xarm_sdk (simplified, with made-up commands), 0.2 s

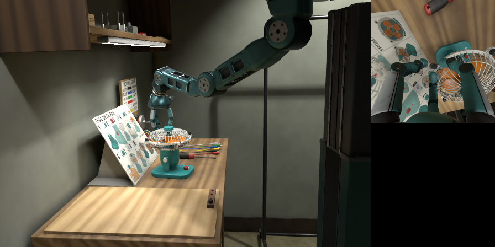R 503 -469 176, -1 0 -100, -45 89 1, 28, tips 0 -22 152, 19 11 152, -19 11 152. Base. Camera 383 1102 495, 1 -98 -19, -100 0 -3
arm.set_servo_cartesian([502.9, -468.7, 175.7, 179.7, -0.2, -153.3])
arm.set_gripper_position(162)
arm.move_thumb(0.0, -22.5, 152.3)
arm.move_index(19.3, 11.2, 152.2)
arm.move_middle(-19.3, 11.1, 152.3)
base.move(0.0, 0.0, 0.0)

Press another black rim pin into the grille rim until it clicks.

arm.set_servo_cartesian([503.8, -468.4, 171.6, 180.0, -0.1, -153.1])
arm.set_gripper_position(164)
arm.move_thumb(0.0, -22.3, 152.2)
arm.move_index(20.1, 11.9, 152.1)
arm.move_middle(-19.6, 11.5, 152.4)
